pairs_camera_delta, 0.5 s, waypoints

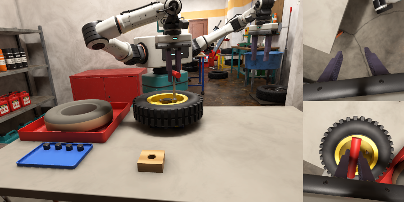R 89 -89 782, 6 95 29, -97 12 -19, 21. L 559 -220 1018, 6 95 29, -38 -25 89, 62. Base. Camera 1197, -6 -96 -29

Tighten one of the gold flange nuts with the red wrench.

R: position x=+0 y=+6 z=+1 rotation rx=-2.6 ry=-40.0 rz=-12.1 grip=-21 | L: position x=+0 y=+0 z=+0 rotation rx=+0.0 ry=-0.1 rz=+0.1 | base forward=+0 left=+0 turn_left=+0.0
